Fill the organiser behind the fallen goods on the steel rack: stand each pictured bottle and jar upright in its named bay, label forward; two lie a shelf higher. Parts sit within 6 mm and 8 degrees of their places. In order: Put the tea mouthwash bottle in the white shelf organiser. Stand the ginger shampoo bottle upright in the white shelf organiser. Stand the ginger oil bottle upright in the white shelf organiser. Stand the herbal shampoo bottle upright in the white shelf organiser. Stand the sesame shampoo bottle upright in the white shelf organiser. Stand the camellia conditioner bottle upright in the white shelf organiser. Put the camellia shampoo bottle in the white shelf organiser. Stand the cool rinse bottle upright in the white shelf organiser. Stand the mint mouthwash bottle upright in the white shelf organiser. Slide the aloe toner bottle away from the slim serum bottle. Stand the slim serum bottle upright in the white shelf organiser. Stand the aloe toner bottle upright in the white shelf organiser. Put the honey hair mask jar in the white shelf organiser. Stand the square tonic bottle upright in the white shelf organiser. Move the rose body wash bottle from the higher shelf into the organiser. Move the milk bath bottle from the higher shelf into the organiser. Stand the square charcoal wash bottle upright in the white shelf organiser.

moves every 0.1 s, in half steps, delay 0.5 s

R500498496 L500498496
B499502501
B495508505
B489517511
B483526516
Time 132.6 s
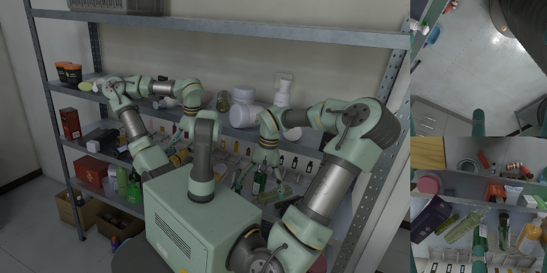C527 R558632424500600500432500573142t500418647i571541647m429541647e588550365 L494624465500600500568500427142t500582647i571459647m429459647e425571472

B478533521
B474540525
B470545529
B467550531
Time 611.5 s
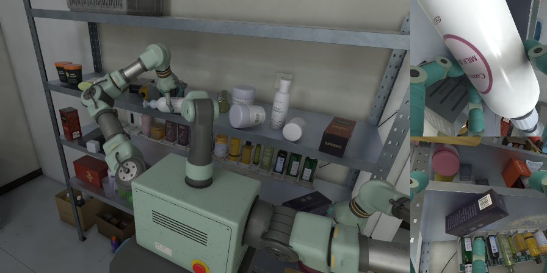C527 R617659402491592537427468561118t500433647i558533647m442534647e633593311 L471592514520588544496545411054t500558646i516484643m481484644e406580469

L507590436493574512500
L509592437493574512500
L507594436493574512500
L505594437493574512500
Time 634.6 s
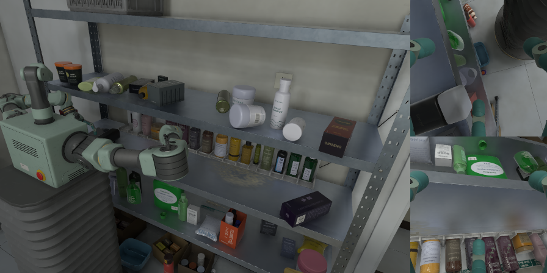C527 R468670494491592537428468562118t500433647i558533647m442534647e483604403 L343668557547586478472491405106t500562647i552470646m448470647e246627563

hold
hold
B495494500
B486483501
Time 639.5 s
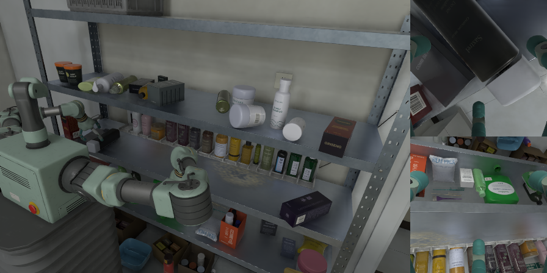C527 R485671456491592537427468561118t500433647i558533647m442534647e500605365 L340680594516588544582513444114t500565647i556468646m444468647e271631530

L506522522494482498500
L510536534490476498500
L516546546487474501500
L518546551484474502500
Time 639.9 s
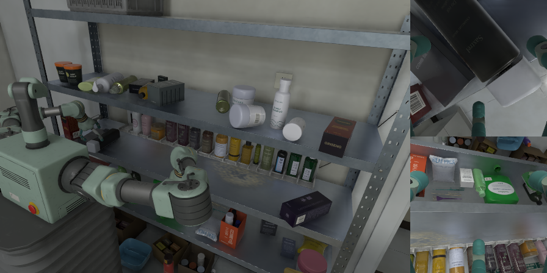C527 R485671456491592537427468561118t500433647i558533647m442534647e500605365 L340680594516588544582513445114t500565647i556468646m444468647e271631530

L517538548483478504500
L512528540486482503500
L506516526
L503508514497494501500
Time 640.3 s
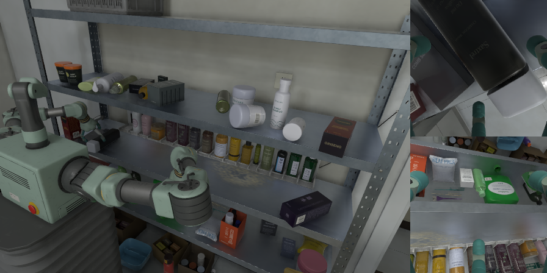C527 R485671456491592537427468561118t500433647i558533647m442534647e500605365 L342684598512590542588510454114t500565647i556468646m444468647e278633534

L500504504
hold
hold
hold
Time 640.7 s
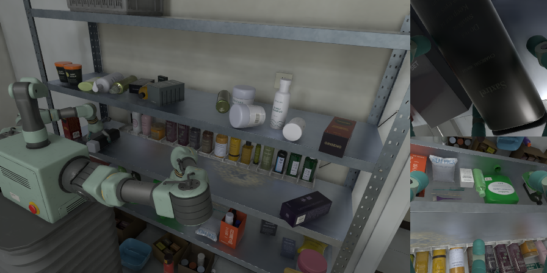C527 R485671456491592537427468561118t500433647i558533647m442534647e500605365 L344691606505594535593508464114t500565647i556468646m444468647e288635539

Lt500495500i496502500m504502500
Lt500487500i489506500m510506500
Li489506500m510506500
Li489506500m510506500
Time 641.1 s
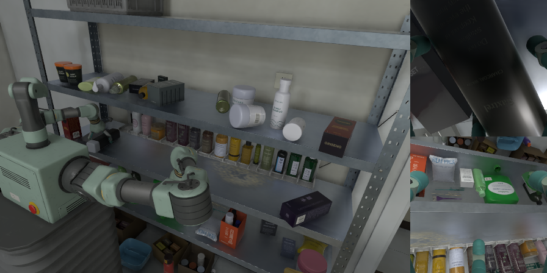C527 R485671456491592537427468561118t500433647i558533647m442534647e500605365 L345693608504594534594508467114t500565647i556468646m444468647e291635540

Lt500503500i494504500m510506500
Lt500507500i500501500m502501500
Lt500492500i486509499m513508499
Lt500477498i469518492m529517492
Lt500466494i459524484m540523484
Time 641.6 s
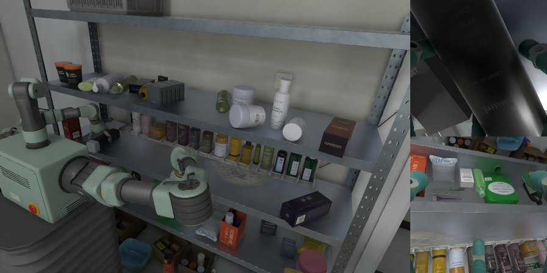C527 R485671456491592537427468561118t500433647i558533647m442534647e500605365 L345693608504594534594508467095t500555647i548472646m452472647e291635540

Lt500467493i468523486m531521486
Lt500455487i475525486m526525485
L499494497t500454486i485524490m516525489
Lt500459489i486526490m515526489
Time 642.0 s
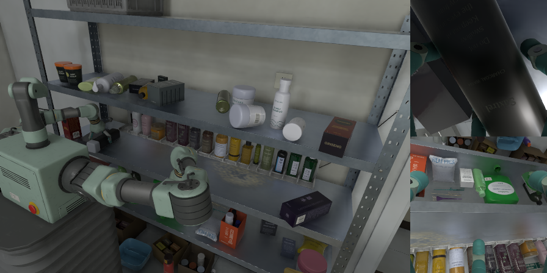C527 R485671456491592537427468561118t500433647i558533647m442534647e500605365 L345693608504594534594508467088t500557647i543475646m459476647e290635540

Li486527489m515527488
Li487527489m514528488
Li488528489m513528488
hold
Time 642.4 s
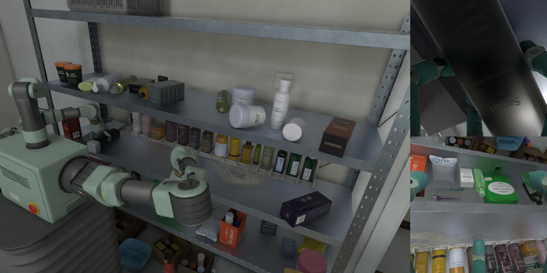C527 R485671456491592537427468561118t500433647i558533647m442534647e500605365 L345693608504594534594508467058t500554647i520479642m480480643e290636540

Li490528490m512528489
Li491528491m511528489
L502492496
Li493528491m509529489
hold
Li495529491m508529490
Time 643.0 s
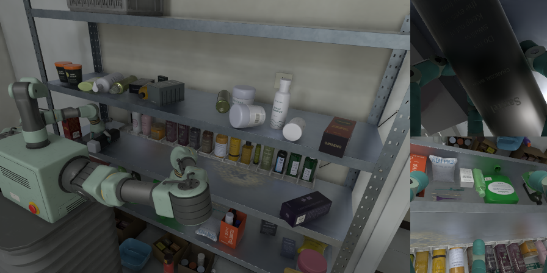C527 R484671456491592537427468561118t500433647i558533647m442534647e500605365 L344693608504594534594508467058t500555646i520481643m480482643e290635540

hold
L499492497i496529491m507528490
L499490497
L500486496
L499484491501502498500
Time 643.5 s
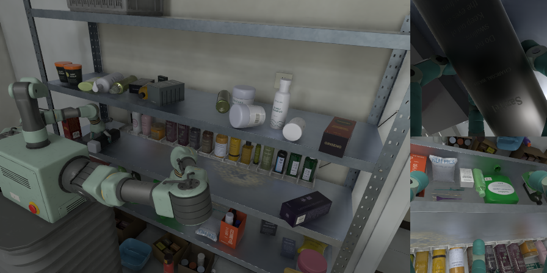C527 R485671456491592537427468561118t500433647i558533647m442534647e500605365 L345693608504594534594508467058t500557646i520482643m479483644e291635540

L501482483502506496500
L499480476502510494500
L500480470500512494500
L499482467500514494500
L498480464503514493500
